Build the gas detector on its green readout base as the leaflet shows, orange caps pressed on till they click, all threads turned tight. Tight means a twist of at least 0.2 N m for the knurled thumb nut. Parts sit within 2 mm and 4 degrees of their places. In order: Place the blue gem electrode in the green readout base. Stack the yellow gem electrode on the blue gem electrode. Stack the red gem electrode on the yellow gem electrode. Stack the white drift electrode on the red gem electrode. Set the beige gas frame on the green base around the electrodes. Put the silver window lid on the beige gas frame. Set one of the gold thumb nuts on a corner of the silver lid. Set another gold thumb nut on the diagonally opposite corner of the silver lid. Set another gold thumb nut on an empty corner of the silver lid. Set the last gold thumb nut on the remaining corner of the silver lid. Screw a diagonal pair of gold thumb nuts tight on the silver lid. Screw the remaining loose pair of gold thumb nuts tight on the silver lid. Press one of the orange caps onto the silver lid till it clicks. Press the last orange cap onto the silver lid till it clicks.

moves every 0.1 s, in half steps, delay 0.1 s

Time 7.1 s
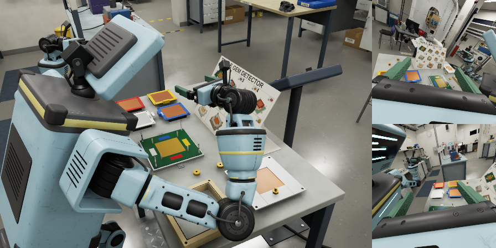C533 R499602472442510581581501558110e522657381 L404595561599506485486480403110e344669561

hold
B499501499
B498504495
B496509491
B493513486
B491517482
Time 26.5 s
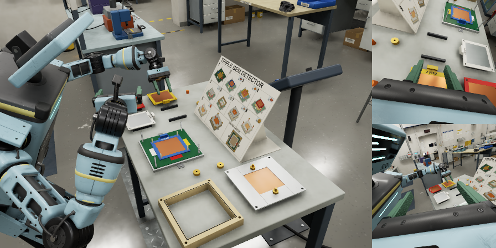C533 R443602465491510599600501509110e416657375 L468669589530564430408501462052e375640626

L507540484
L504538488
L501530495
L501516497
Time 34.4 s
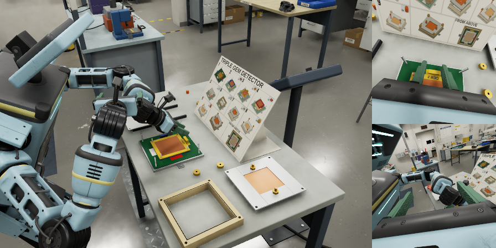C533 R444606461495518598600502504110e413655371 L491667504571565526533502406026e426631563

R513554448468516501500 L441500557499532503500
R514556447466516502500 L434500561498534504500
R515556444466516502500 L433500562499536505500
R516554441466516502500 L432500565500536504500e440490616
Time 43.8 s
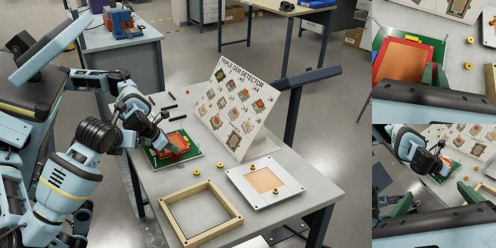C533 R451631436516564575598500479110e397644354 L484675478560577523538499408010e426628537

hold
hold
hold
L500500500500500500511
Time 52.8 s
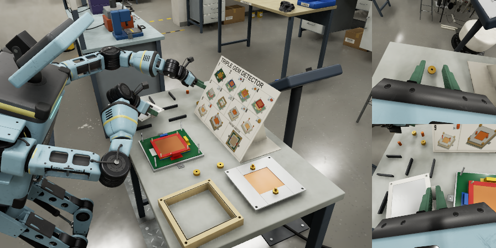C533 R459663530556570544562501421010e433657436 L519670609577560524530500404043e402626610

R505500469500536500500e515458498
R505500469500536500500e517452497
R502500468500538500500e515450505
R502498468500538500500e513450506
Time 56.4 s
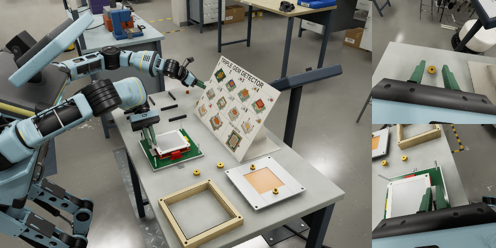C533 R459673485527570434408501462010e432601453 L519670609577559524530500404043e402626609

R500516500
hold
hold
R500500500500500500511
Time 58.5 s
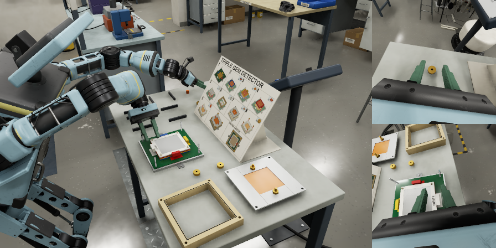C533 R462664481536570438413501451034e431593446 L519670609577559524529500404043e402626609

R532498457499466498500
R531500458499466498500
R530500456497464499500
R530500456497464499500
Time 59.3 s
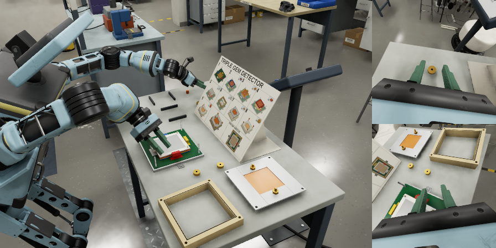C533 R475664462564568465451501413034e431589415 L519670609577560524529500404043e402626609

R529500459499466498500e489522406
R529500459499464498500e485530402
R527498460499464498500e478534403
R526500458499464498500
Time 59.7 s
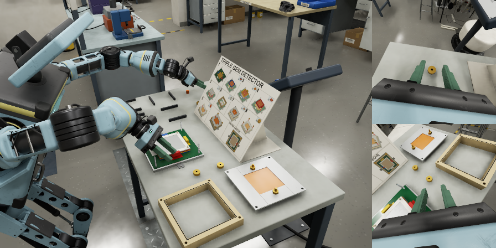C533 R482664453572567483477500403034e428595394 L519670609577559524529500404043e402626609

R526500458499464498500e463526412
R526500458501464497500e459536413
R524500459501466497500e456536419
R524500459499466498500e454534428
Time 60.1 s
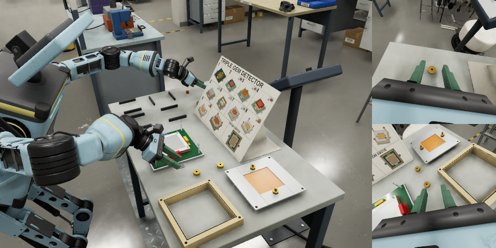C533 R488664444575566503504500400034e419602375 L519670609577560524529500404043e402626609

R525500461500464500500e453540435
R524500459502464499500e450530441
R522500459501464497500e456526454
R519506462501466497500e465526465
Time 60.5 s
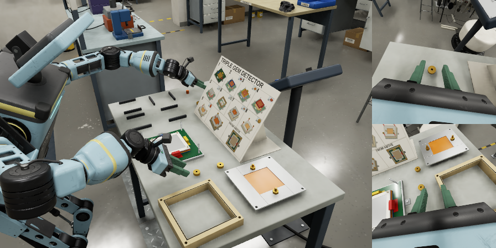C533 R493664436572565523531500405034e409609362 L519670609577560524529500404043e402626610

R520514467501470497500e473518474
R513526478499480498500e488514488
R505532492
R500522500
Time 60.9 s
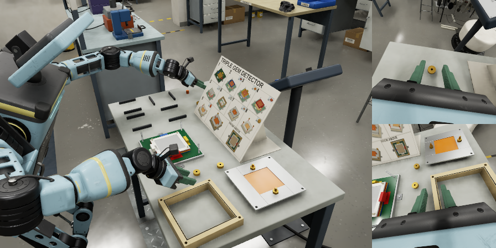C533 R496669431568565534545500410034e406613359 L519670609577560524529500404043e402626609

R500508500
hold
hold
R505510504
R510522508
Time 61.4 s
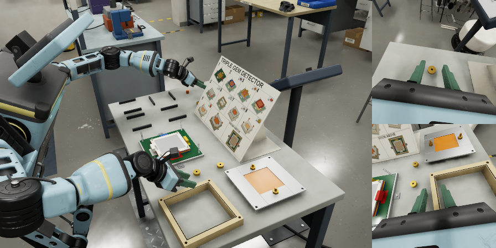C533 R496670431568565534544500410034e407613359 L519670609577560524529500404043e402626609

R513534511502500499500
R515540510
R510536505
R504526502
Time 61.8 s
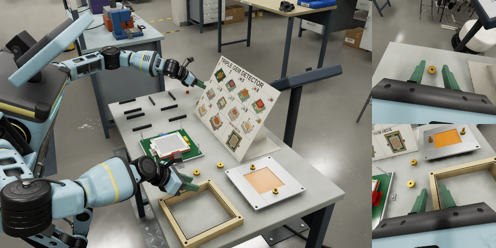C533 R499678433569564534544501410034e411617361 L519670609577560524530500404043e402626609

R501514502
R500506500
R500500500
hold
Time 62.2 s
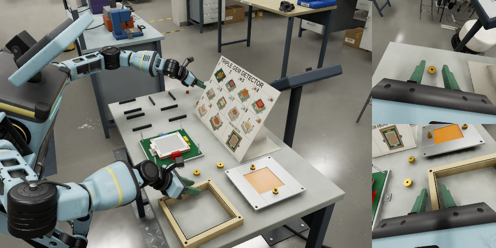C533 R499680433569564534544501410034e411619362 L519670609577560524529500404043e402626609

R500500500500500500466
hold
hold
hold
R500496500
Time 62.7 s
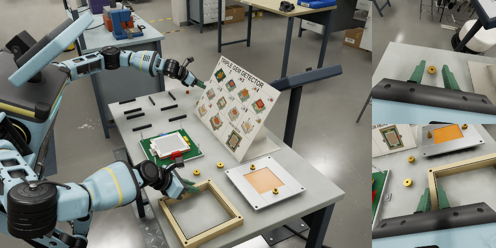C533 R499681433569564534544501410018e411619362 L519670609577560524529500404043e402626609

R500482500e501482502
R500464500
R500454500
R499456498 L498500501
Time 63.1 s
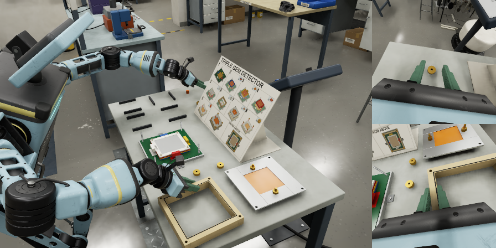C533 R499676433568564535544502410018e410615361 L519670609577560524529500404043e402626609

R500472500
hold
hold
hold
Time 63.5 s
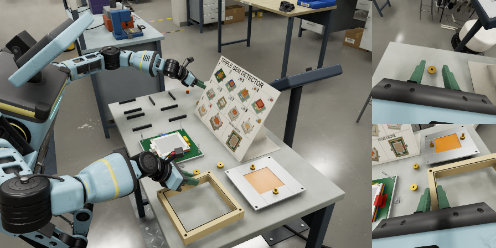C533 R499672433568564535544502410018e410613361 L519670609577560524529500404043e402626610

R498480501495502499500
R496462505
R491450531
R484452559e517472520
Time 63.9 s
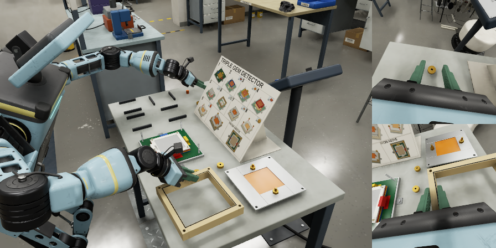C533 R498665436569564534543501410018e410611362 L519670609577560524529500404043e402626610

R478468583497500499500e534474536
R476488594e544486546
R473498598497502499500e548490552
R472500599e551492560
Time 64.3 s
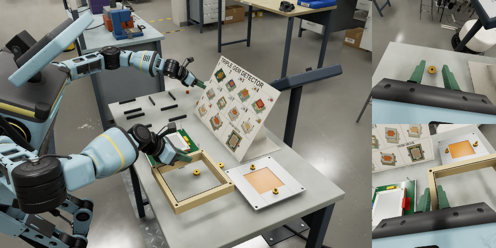C533 R493661455569565532542501409018e419607372 L519670609577560524530500404043e402626609

R472498599e549488569
R472498599e546490572
R472498599496500498500e544490576
R473494598e541488587
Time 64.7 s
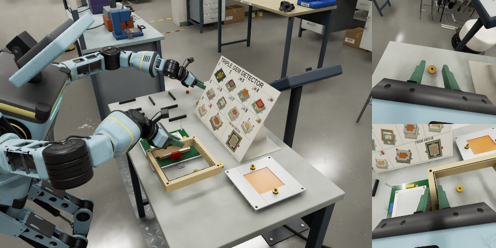C533 R486661478570564532541500409018e429606388 L519670609577559524530500404043e402626610

R472500597497502499500e537492592
R473500598e532494595
R473498598e526498597
R472498597497500499500e519494596
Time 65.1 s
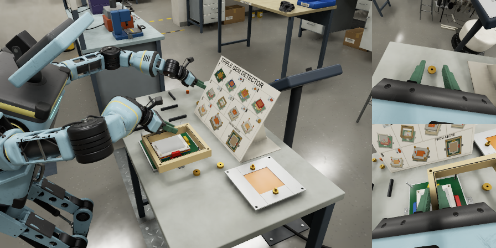C533 R480661499570564531540500408018e436605408 L519670609577560524530500404043e402626609

R474498591497502499500e512494593
R476496580e507500585
R482506555e504508561
R491512527e502508534
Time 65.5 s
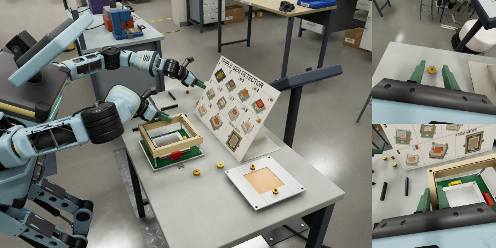C533 R475662517571564529539500408018e438606426 L519670610577560524530500404043e402626609

R496510509e501506513
Re500500507
hold
hold
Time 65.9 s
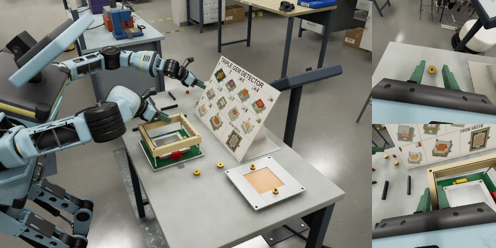C533 R475664518571564530539500408018e438607427 L519670609577560524529500404043e402626610

R499504498496502498500
R500510500
R500514500
R499514498
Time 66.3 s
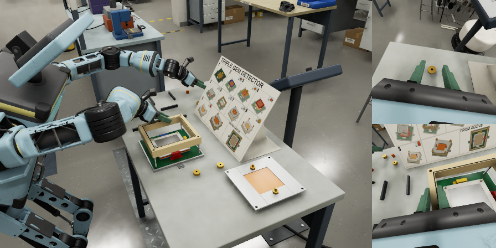C533 R475666518571564529538499408018e439608428 L519670609577560524530500404043e402626610

R499508498497502499500
hold
hold
R499508498e499496503
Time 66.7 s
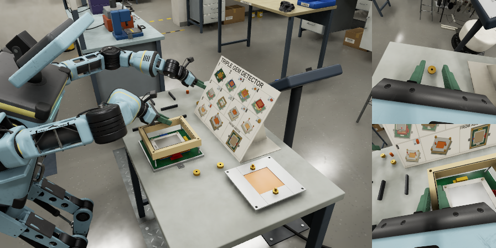C533 R475667518572564529538499407018e439609428 L519670609577560524530500404043e402626610

R499520498e501504506
R500530500e502514503
R500532500e503518505
R499530498e502518508
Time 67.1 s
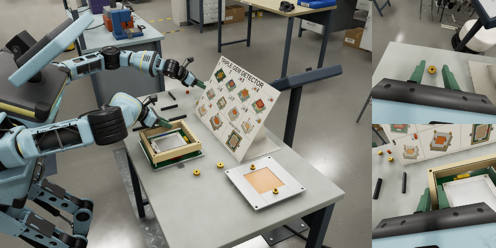C533 R475673518572564529538500407018e439612429 L519669609577559524529500404043e402626609

R497528499e502514503
R498512501e500504504
Re500502504
hold
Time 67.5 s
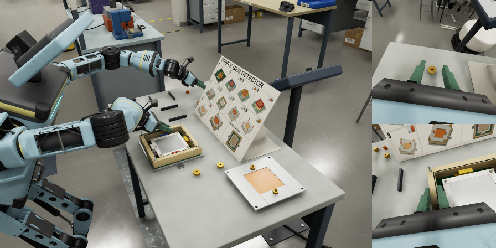C533 R475677518571564529538499407018e440615430 L519670609577560524529500404043e402626610

hold
R500500500500500500510
R500500500500500500507
hold
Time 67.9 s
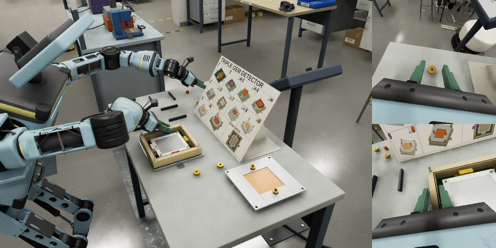C533 R475677518571564529538500407025e440615430 L519670609577559524530500404043e402626610

hold
R499498498
R499486498
R500472500e496474498
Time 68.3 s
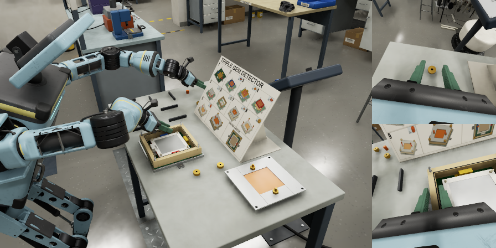C533 R475676518572564529538499407025e440614429 L519670609577560524530500404043e402626610

R500466500
R500470500
R500482500
hold
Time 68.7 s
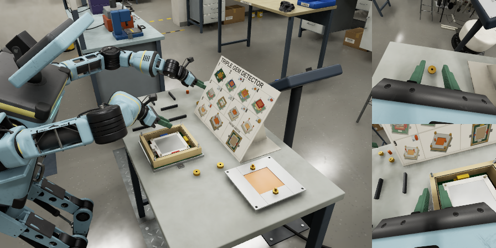C533 R475670518572564529538499407025e439610429 L519670609577560524530500404043e402626610

hold
hold
R503484498
R507470493500500500503
R528470473
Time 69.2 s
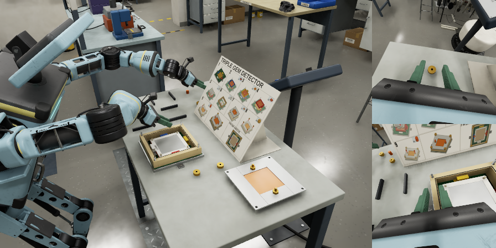C533 R475667518572564529538499407027e438608428 L519670609577560524529500404043e402626610

R550480455
R569488440497500499500e496490447
R574496434e495494449
R576500433e495502449
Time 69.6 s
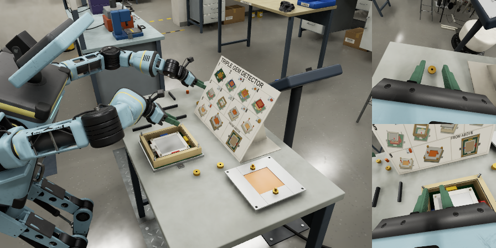C533 R487663507572564528538498407028e438606417 L519670609577559524529500404043e402626609

R575502431
R573500432497500499500
R573500432
R574500434e493504469
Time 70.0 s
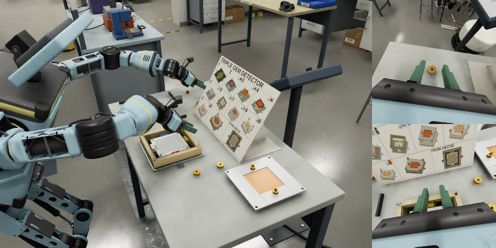C533 R504663493572564527538497407028e437608407 L519670609577560524529500404043e402626609

R576500433e494504475
R574498434497500499500e496508482
R573498432e497508488
R574502434e502514496
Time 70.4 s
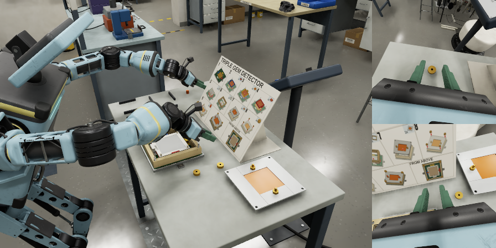C533 R521663478572564526538496408028e436610403 L519670609577560524529500404043e402626610

R576500433499500498500e503514501
R573502432
R573498432497500499500
R569502440
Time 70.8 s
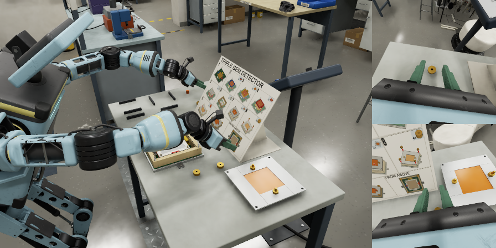C533 R538663463572564526538495408028e437615405 L519670609577560524530500404043e402626610

R560504449
R537518465499500498500
R516526483
R504518495
